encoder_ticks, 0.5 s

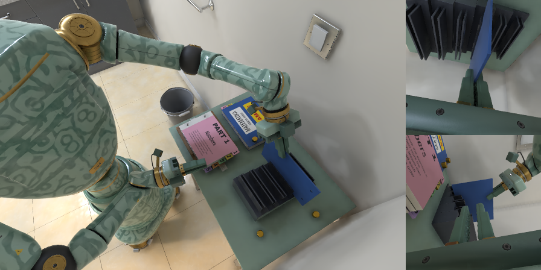R joints 66 3 -116 88 -33 -69 -134, 451 173 120, 70 71 3, -7 3 100, 12. L joints 64 37 -42 71 89 -88 12, 663 291 182, 44 -28 -85, 54 84 0, 2. Torso joints 343. Base. Camera 637 -45 750, -32 42 -85, 87 49 -8
2799,2079,723,3046,1678,1260,520,12,2782,2468,1574,2854,3063,1046,2179,2,343,0,0,2048

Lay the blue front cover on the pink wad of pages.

2834,2187,701,3124,1477,1352,776,30,2910,2503,1574,2910,3205,869,2298,0,343,0,0,2048
